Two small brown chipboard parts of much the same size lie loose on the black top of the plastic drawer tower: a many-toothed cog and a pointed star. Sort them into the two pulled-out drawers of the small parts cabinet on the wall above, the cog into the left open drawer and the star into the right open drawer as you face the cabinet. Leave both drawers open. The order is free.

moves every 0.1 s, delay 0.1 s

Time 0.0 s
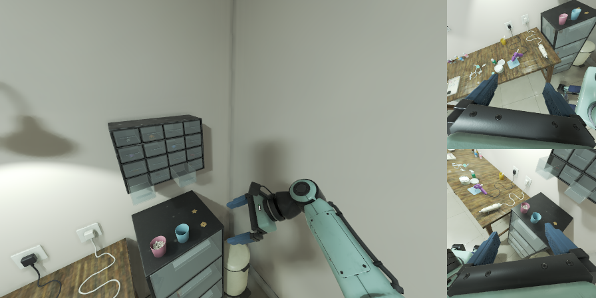C522 R506596333423559522502466594094e549582248 L421596177458560568590537522094e516585139

hold
R500497500 L500497500e500495504
R499491500e494490500 L500491500e501485511
R499482500e490480500 L499482500e501474517
R498474500e487473500 L498473501e499468519
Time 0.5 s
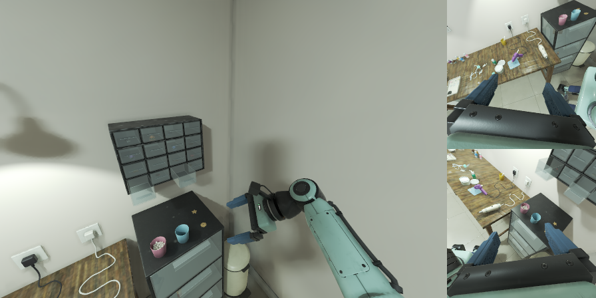C522 R506596333423559522502466594094e548582248 L421596177458560568590537522094e516585141

R498468501e487471501 L498467501e497466518
R499471500500500501500e489472501 L498470500500500501500e498468514
R500474500e490473501 L499473500e499470512
R500476500e489473500 L500475500e499471511
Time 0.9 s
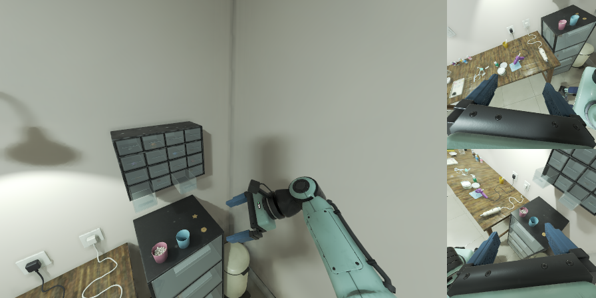C522 R506595333422559523502466594094e544582248 L420594177458560568590538522094e516583147

R499476500e488473501 L500476500e499472512
R499478500e487474501 L500479500e499473512
R501485500500500499500e487478501 L501486500500500499500e500477512
R502493500e489486501 L502494500e500486511
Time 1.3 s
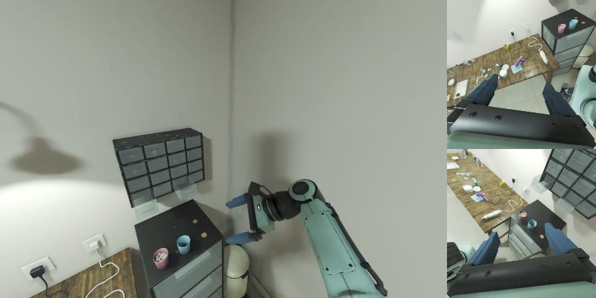C522 R506596333422558523502466594094e539583249 L420596177458560568590538523094e515583151

Re494494501
hold
R504499499500500500500
R501498500 L501498499500500500500
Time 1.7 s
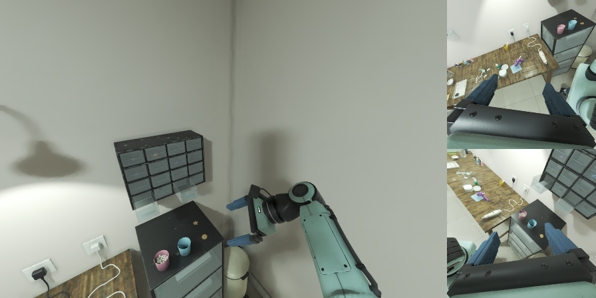C522 R506598333423559522502466594094e536581249 L421598177458560568590537523094e515582154

hold
R497501502500501500479
R499505504498503499500
R497511508497507498460
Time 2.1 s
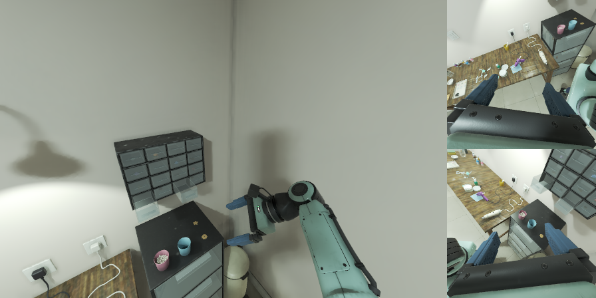C522 R506598333423560523502467594080e537581249 L421598177458560568590537522094e516582154

R491522517496512495479
R484533526496516494500
R480543534495518494500
R480548538495519495500
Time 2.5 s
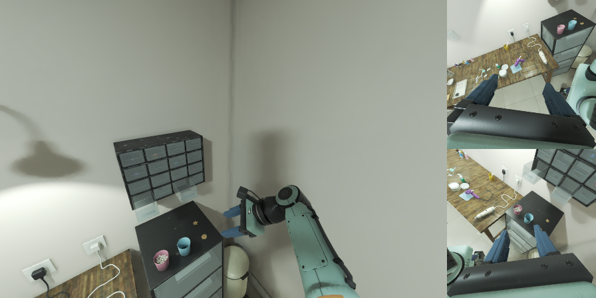C522 R502607340430565531515471595052e531579249 L421598177458560568590537523094e516582154

R480551540495519496500
R480551541495519497500
R479551541495519499500
R479551541495518500500
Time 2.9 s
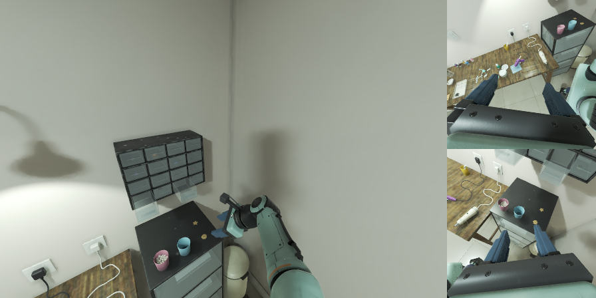C522 R495625355442570541535476591052e523575256 L421598177458560568590537523094e515582154

R480551541495518501500
R480551540495518501500
R480551540495518501500
R479551540495517501500
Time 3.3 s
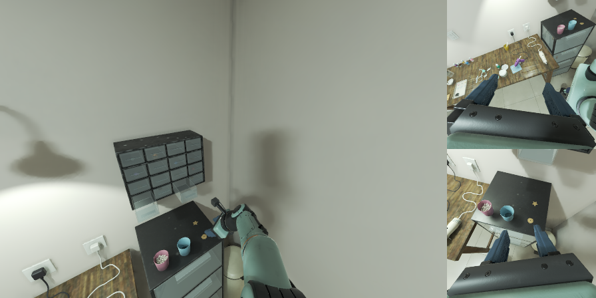C522 R488643370451573548555483582052e517573270 L421598177458560568590537523094e515582154

R480551541495517501500
R480551541496518502500
R480551541496518502500
R480550540496518501500
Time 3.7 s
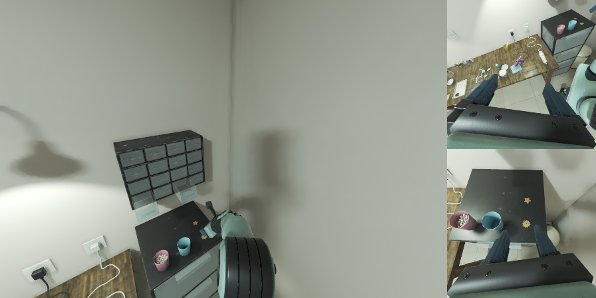C522 R481662384460575552571489569052e510574290 L421598177458560568590537523094e515582154

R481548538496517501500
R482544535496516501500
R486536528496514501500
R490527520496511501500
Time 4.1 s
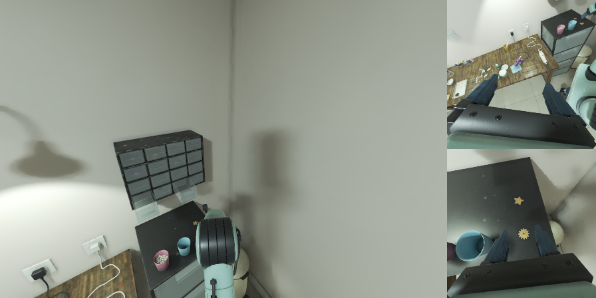C522 R475679398471578555584494554052e497582308 L421598177458560568590537523094e516582154

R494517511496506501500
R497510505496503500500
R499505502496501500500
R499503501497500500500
